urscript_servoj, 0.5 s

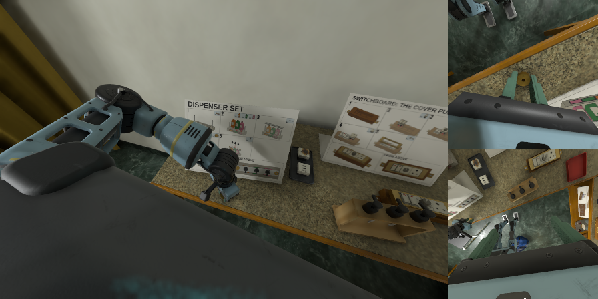R joints -2 139 35 86 135 -97 23, 438 -358 498, 0 0 -100, 0 -100 0, 110. L joints 99 34 -114 117 -111 69 57, 361 137 19, -1 1 -100, 52 86 0, 25. Torso joints 469. Base. Head 25 50. Camera 142 33 584, 58 27 -77, 42 -91 0
servoj([-0.0293, 2.4223, 0.6184, 1.5075, 2.3546, -1.6963, 0.4095]) # right
rq_move(0) # right
servoj([1.7310, 0.5946, -1.9889, 2.0363, -1.9308, 1.1974, 0.9966]) # left
rq_move(197) # left
set_torso([0.469])
set_base([0.000, 0.000, 0.0000])
set_head([0.4372, 0.8744])

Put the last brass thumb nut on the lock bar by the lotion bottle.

servoj([-0.0314, 2.4224, 0.6180, 1.5079, 2.3544, -1.6950, 0.4095]) # right
servoj([1.8679, 0.6743, -1.9249, 2.0841, -1.7658, 1.2693, 0.9002]) # left
rq_move(255) # left
